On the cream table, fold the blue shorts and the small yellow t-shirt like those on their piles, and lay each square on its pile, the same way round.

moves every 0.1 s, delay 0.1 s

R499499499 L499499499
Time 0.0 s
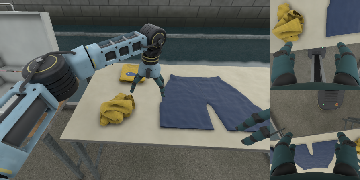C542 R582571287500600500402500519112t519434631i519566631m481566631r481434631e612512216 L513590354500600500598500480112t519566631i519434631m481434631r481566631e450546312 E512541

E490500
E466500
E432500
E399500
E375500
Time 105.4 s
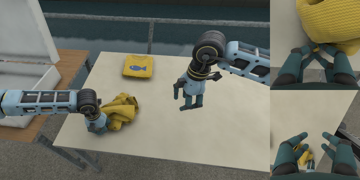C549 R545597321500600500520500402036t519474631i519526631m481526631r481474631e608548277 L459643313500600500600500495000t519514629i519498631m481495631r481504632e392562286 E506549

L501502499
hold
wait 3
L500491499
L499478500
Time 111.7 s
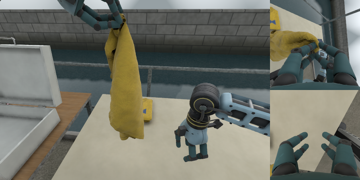C532 R545604317500600500520500402036t519474631i519526631m481526631r481474631e608555274 L487504342582550528556420480000t519515630i519499630m481495631r481504632e406531288 E506531

hold
hold
hold
hold
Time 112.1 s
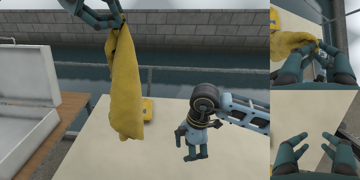C532 R545604317500600500520500402036t519474631i519526631m481526631r481474631e608555274 L487504342582550528556420480000t519515630i519499630m481495631r481504632e406531288 E506531

hold
hold
hold
hold
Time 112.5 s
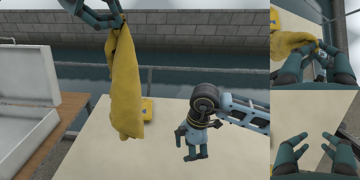C532 R545604317500600500520500402036t519474631i519526631m481526631r481474631e608555274 L487504342582550528556420480000t519515630i519499630m481495631r481504632e406531288 E506531

hold
hold
R500501501500500504500t500493500i500507500m500508500r500493500
R501502505501500508500t500483500i500517500m500517500r500483500
R502503509502500515500i500516500
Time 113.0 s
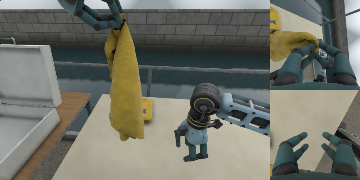C532 R545604318497600500520501402047t519468631i519531631m481531631r481469631e609556273 L487504342582550528556420480000t519515630i519499630m481495631r481504632e406531288 E506531

R503504512502500519500
R503505514502500523500
R502506515503500524500
R502506515503501524500
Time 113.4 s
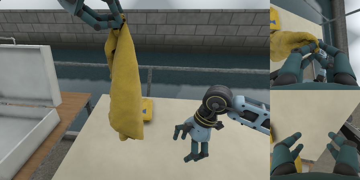C532 R545606322477597501520506402069t519457631i519542631m481542631r481458631e612559269 L487504342582550528556420480000t519515630i519499630m481495631r481504632e406531288 E506531

R502506515503501524500
R502506515503501524500
R502506515503500524500
R503506516503500524500
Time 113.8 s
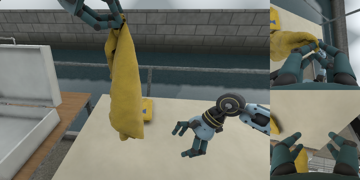C532 R545608328451587504516514402069t519457631i519543631m481542631r481457631e616564263 L487504342582550528556420480000t519515630i519499630m481495631r481504632e406531288 E506531

R502506516503500524500
R502507515503501524500
R501507515503501523500
R502507515503501523500
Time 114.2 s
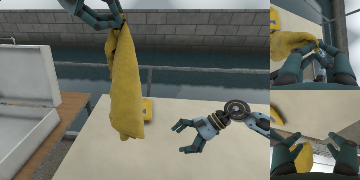C532 R546610333428570506511521403069t519457631i519543631m481542631r481457631e617570260 L487504342582550528556420480000t519515630i519499630m481495631r481504632e406531288 E506531

R501507515503501524500
R501507515503500524500
R501507516503501524500
R501507516503501524500
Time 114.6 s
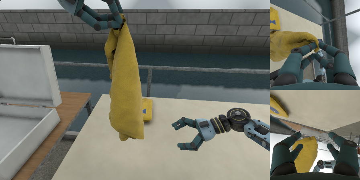C532 R546611339412547508505526403069t519457631i519543631m481542631r481457631e615577260 L487504342582550528556420480000t519515630i519499630m481495631r481504632e406531288 E506531

R500508515503501523500
R500507512502501520500
R500505509502501515500
R500502505501501509500
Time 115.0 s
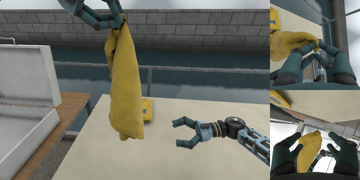C532 R546613344403523510497528404069t519457631i519543631m481542631r481457631e609585263 L487504342582550528556420480000t519515630i519499630m481495631r481504632e406531288 E506531

hold
hold
hold
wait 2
R499499499
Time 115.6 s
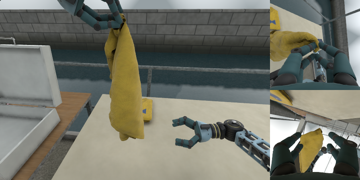C532 R546614345402518510495529404069t519457631i519543631m481542631r481457631e607588265 L487504342582550528556420480000t519515630i519499630m481495631r481504632e406531288 E506531

R498498499500499500500
hold
hold
hold
hold
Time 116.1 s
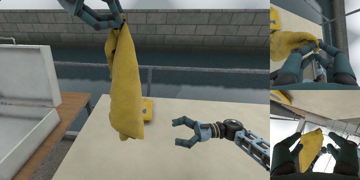C532 R546614345402518510496529404069t519457631i519543631m481542631r481457631e607588265 L487504342582550528556420480000t519515630i519499630m481495631r481504632e406531288 E506531

R500497498t500489500i500512500m500512500r500488500 L499500496500503500500
R499495497500499500500t500485500i500515500m500516500r500485500 L499500493500506499500
R499491497500497500500i500514500 L498500489500511499500
R498489497500496500500 L498500486500514498500
R498487497500495500500 L498501485500517498500
